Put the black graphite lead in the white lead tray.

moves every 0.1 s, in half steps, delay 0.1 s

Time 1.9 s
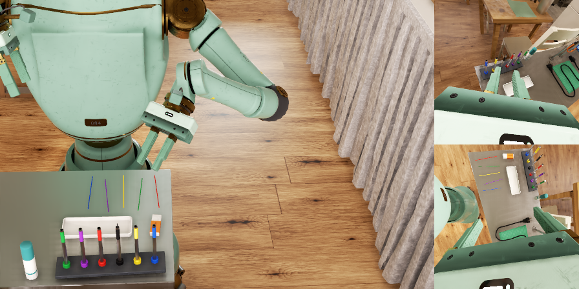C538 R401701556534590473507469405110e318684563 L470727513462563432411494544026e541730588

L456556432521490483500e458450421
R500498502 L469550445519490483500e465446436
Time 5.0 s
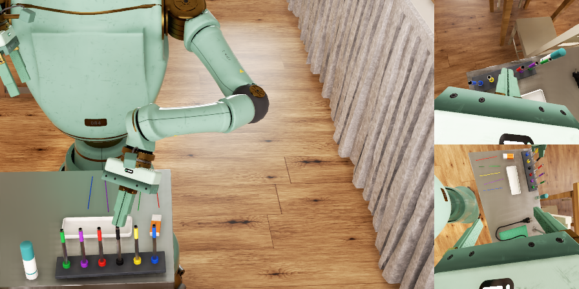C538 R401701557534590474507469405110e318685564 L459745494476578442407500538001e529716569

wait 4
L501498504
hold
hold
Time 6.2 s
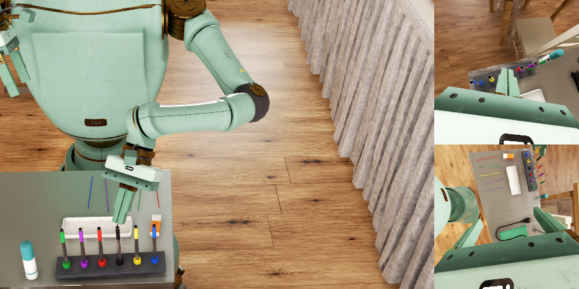C538 R401701557534590474508469405110e318685564 L460741494476578442407500538002e529714569

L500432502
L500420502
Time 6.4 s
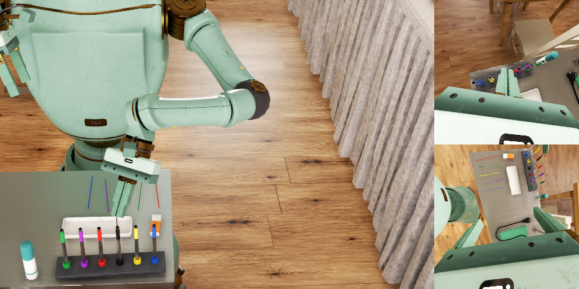C538 R401701556534590474507469405110e318685564 L460735494476578442407500538002e529710567

L500416500
L500416500
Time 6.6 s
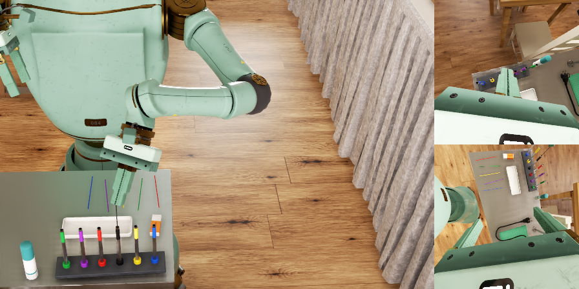C538 R401701557534590474507469405110e318685564 L460726494476578442407500538001e529705566

L500428502
L500444502
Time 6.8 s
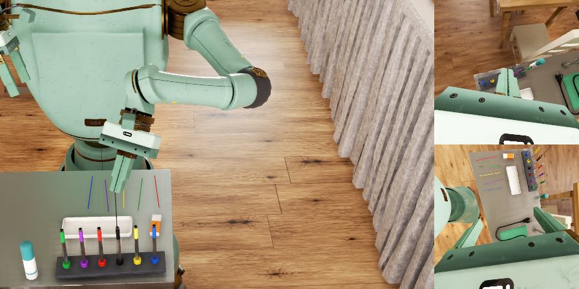C538 R401701557534590474507469405110e318685564 L460718494476578442407500537001e529700565

L498468502
hold
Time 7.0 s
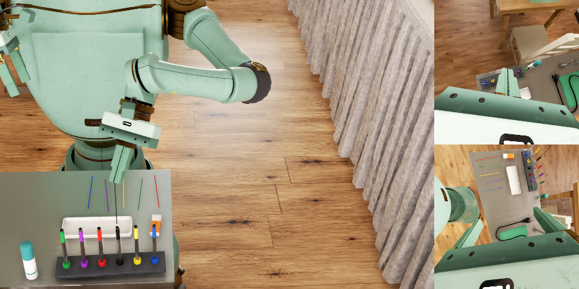C538 R401701557534590474508469405110e318685564 L460714494476578442407500537001e528697564

hold
hold
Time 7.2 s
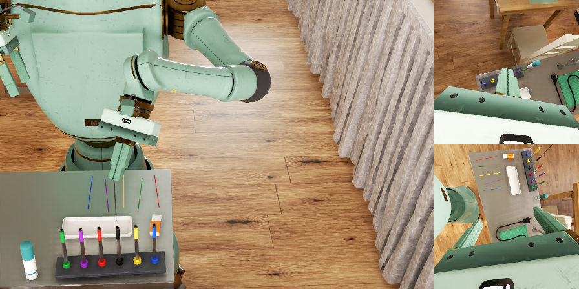C538 R401701556534590474507469405110e318685564 L459714494476578442407500537001e528697564

hold
L500500508502494508500
L498500519505488515500
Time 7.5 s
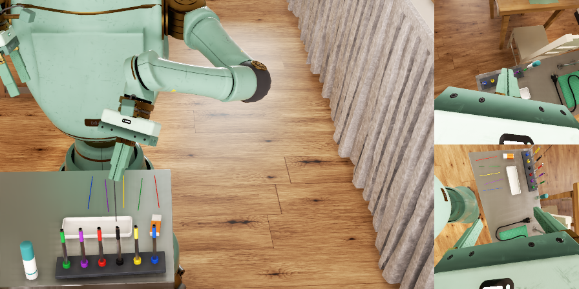C538 R401701557534590474507469405110e318685564 L459714494476578442407499537001e529698565

L498502527511482522500
L496504530514480526500
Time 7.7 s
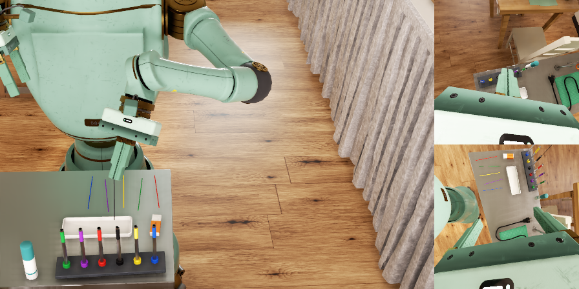C538 R401701556534590474508469405110e318685564 L459714496474578443406492532001e530700565

L496506530514480528500
L496508530515480529500
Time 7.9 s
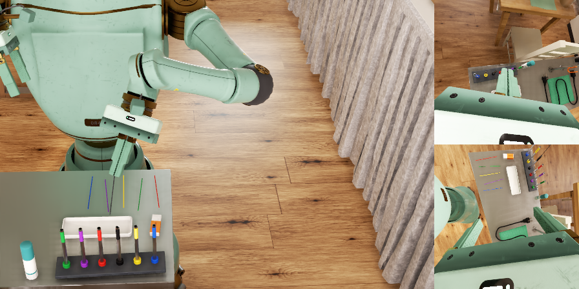C538 R401701557534590474508469405110e318685564 L459715499470578444405481524001e531702567

L496510530517478529500
L496514530518478527500
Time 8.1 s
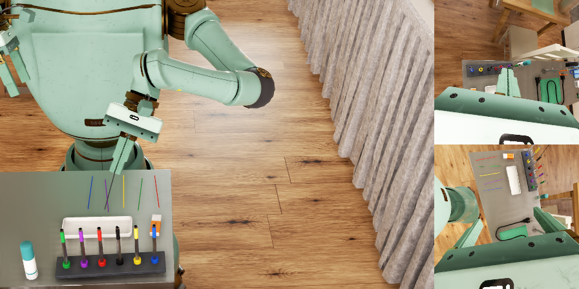C538 R401701557534590474508469405110e318685564 L458716503466577446406469515001e532706568

L496516528518480527500
L495516526518480527500
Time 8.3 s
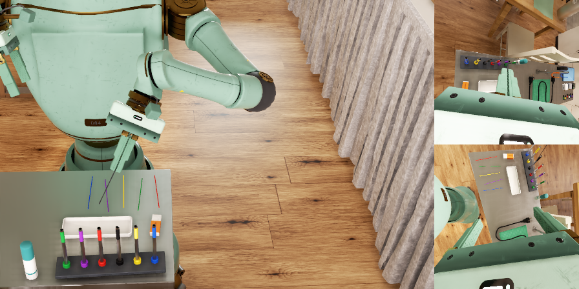C538 R401701557534590474507469405110e318685564 L458717506463577449409459505001e533709569

L497518523520480524500
L497522523520480524500
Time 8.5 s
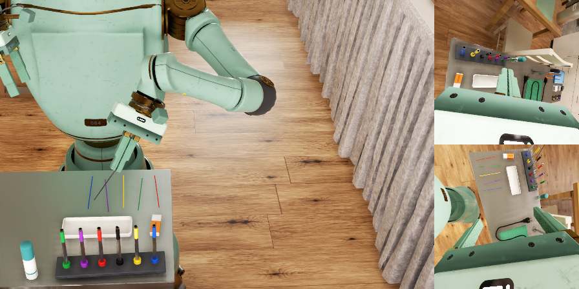C538 R401701557534590474508469405110e318685564 L458719508459577451413451495001e533713571

L495524522522480526500
L497524521522480526500
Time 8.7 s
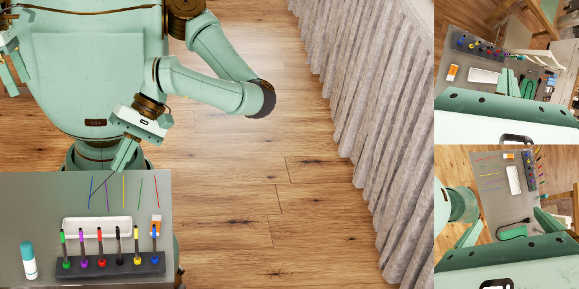C538 R401701557534590474507469405110e318685564 L457722510455576453419444485001e533717573

L496524519522480524500
L498526519523480521500
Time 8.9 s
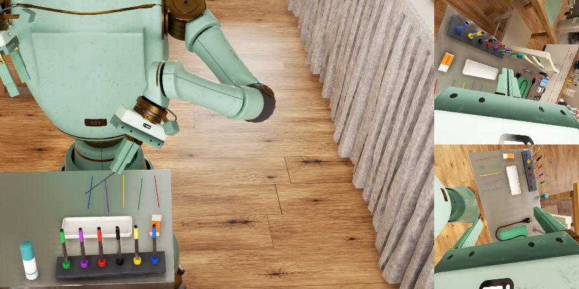C538 R401701556534590474508469405110e318685564 L457724512452576456426438474001e533720574

L498530517525480521500
L498530517525480521500
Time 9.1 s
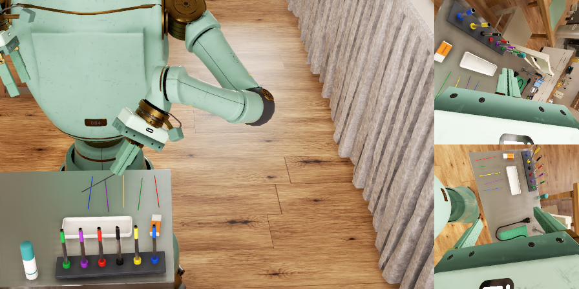C538 R401701557534590474507469405110e318685564 L457727514449575459434435463001e533724576

L497532515526480523500e490544521
L497532515525482521500
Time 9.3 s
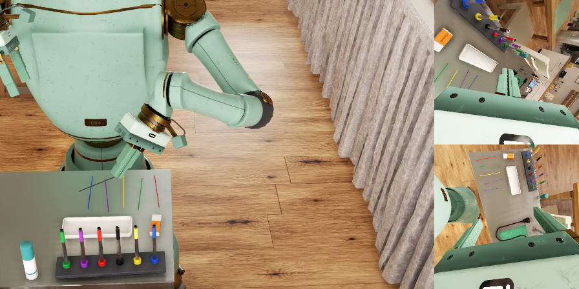C538 R401701557534590474508469405110e318685564 L456731516446575462442434452001e532729578

L499534513527482521500
L498534511527482519500
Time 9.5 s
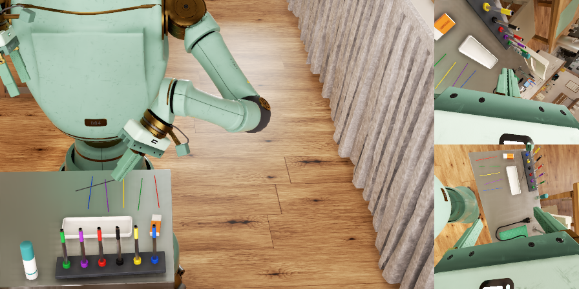C538 R401701557534590474507469405110e318685564 L456734517442574465451435443001e532733581

L498536511527482519500
L498536511529482518500
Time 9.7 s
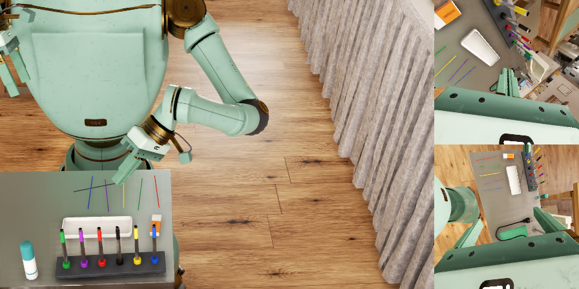C538 R401701557534590474507469405110e318685564 L456738518439573469460438433001e531736583

L498536511531482518500
L500538508530482516500
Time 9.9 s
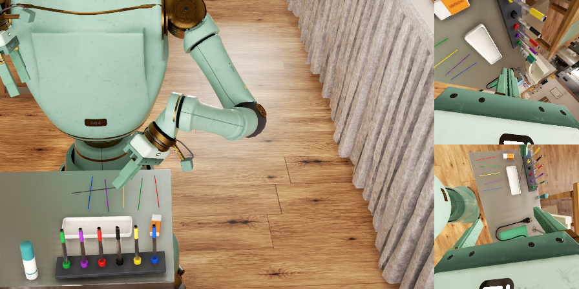C538 R401701557534590474507469405110e318685564 L456742519436572472469443424001e529739585

L499540506530482516500
L499538504530484516500
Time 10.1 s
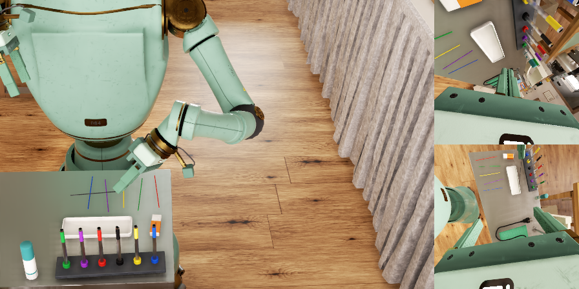C538 R401701557534590474507469405110e318685563 L456746520434571476477450416001e528742587

L499538504532484513500
L501540504532484513500
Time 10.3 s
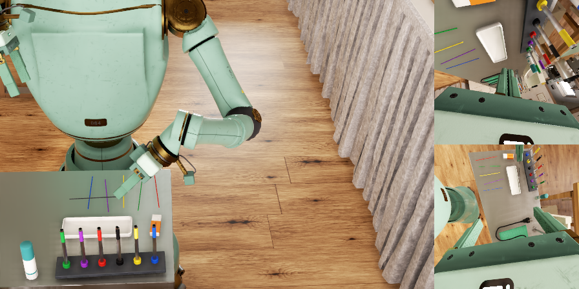C538 R401701557534590474507469405110e318685563 L455751521431569480485459410001e527744588

L501540504531484511500
L499540504533484511500
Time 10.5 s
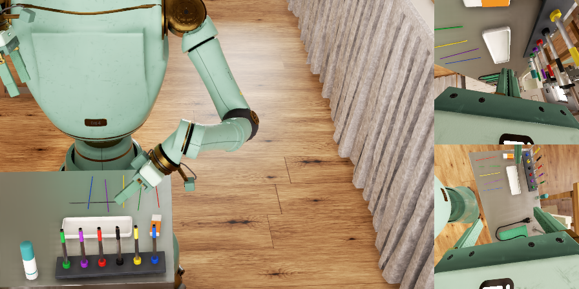C538 R401701557534590474507469405110e318685563 L456755521429568484492470405001e525746589

L498542502533484511500
L500540500533486511500
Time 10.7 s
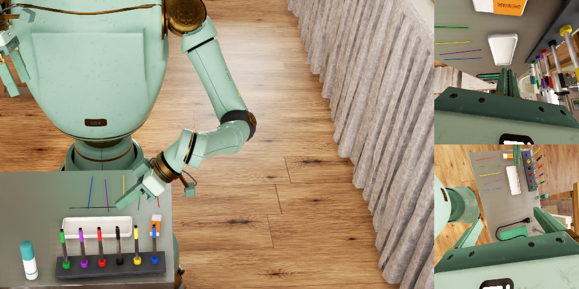C538 R401701557534590474507469405110e318685563 L455760522427567488499482402001e523748590

L502530500526490506500e482512502
L500522500519492504500e486508501
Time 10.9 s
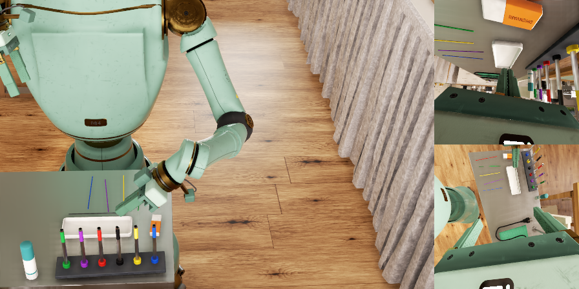C538 R401701557534590474507469405110e318685563 L456764521425565492505493400001e522749590

L498512502e492504502
hold
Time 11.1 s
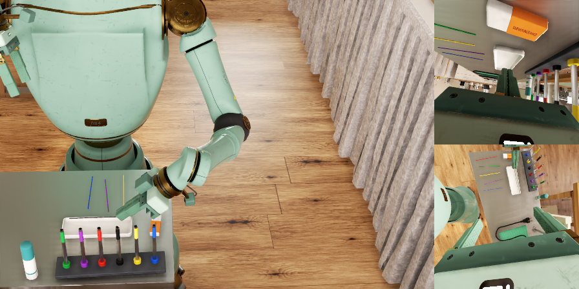C538 R401701556534590474507469405110e318684564 L455766521424565494507500400001e521750590

L502500500500500500500
hold
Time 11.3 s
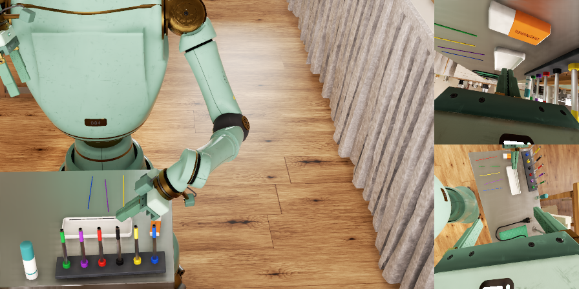C538 R401701557534590474508469405110e318684564 L455766522424565494507500400001e521750591

L500498500
hold
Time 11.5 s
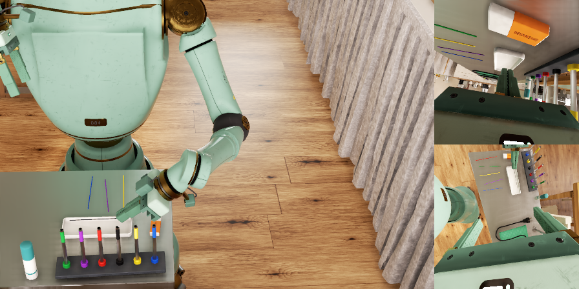C538 R401701556534590474508469405110e318685564 L456766521424565495507500400001e521750590

hold
hold
